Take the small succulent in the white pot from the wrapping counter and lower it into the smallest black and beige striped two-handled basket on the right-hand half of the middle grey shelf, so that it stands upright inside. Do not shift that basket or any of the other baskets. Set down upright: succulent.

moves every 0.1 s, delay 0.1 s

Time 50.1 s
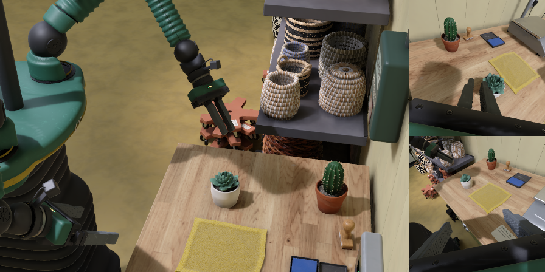C535 R442726485556561557572498431110e384628496 L517747603546564439420501440015e441643669

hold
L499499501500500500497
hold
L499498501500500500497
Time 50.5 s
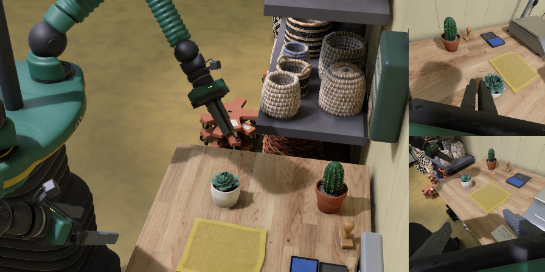C535 R442726485556561557572498431110e384628496 L517747603546564439420501440008e441643669

hold
L498499498500501500540
L497501492500503500540
L496504484500506500540
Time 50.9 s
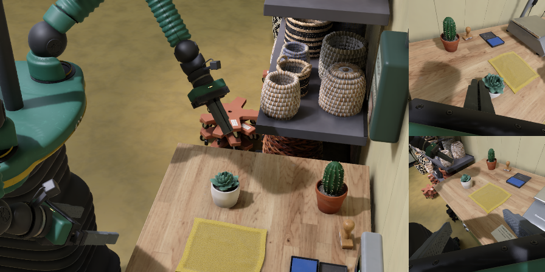C535 R442726485556561557572498431110e384628496 L517747602545565438418501442016e442643668

L495507475501510501540
L493509468501514501540
L492510464501516501540
L493512465502514501540
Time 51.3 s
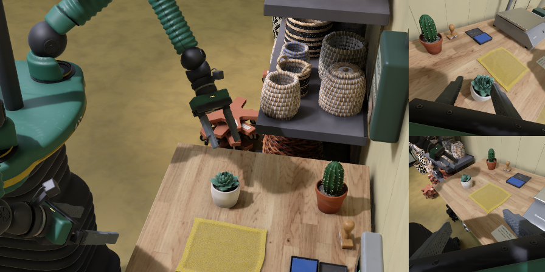C535 R442726485556561557572498431110e384628496 L515751589531566431409500459074e448647659

L495515472502510500528
L497518480501506500509
L500520488500503500500
L501520493500501500497
